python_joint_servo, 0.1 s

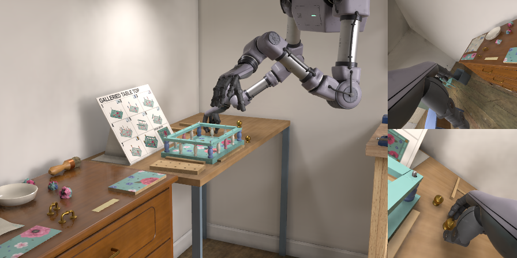R joints -20 30 73 -9 -34 73, 296 -574 27, 0 0 -100, 64 -77 0, 35, tips 15 22 124, 23 71 125, 5 72 125, -11 40 66, -27 37 59. L joints 0 8 130 155 87 -164, 466 288 316, 12 34 -93, -88 -40 -26, 96, tips 15 12 123, 26 -105 124, 5 -106 125, -16 -106 122, -40 -102 103. Torso joints 667. Base. Camera 910 1766 604, -21 -95 -23, -98 22 -1
right.servo_j([-0.348, 0.525, 1.280, -0.162, -0.598, 1.266])
right.gripper.move(0.035)
right.move_thumb(0.015, 0.022, 0.124)
right.move_index(0.023, 0.071, 0.125)
right.move_middle(0.005, 0.072, 0.125)
right.move_ring(-0.011, 0.040, 0.066)
right.move_little(-0.027, 0.037, 0.059)
left.servo_j([0.001, 0.139, 2.269, 2.703, 1.515, -2.864])
left.gripper.move(0.096)
left.move_thumb(0.015, 0.012, 0.123)
left.move_index(0.026, -0.105, 0.124)
left.move_middle(0.005, -0.106, 0.125)
left.move_ring(-0.016, -0.106, 0.122)
left.move_little(-0.040, -0.102, 0.103)
torso.move(0.667)
base.move(0.000, 0.000, 0.000)

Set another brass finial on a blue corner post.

right.servo_j([-0.343, 0.521, 1.269, -0.167, -0.591, 1.267])
right.move_ring(-0.012, 0.041, 0.065)
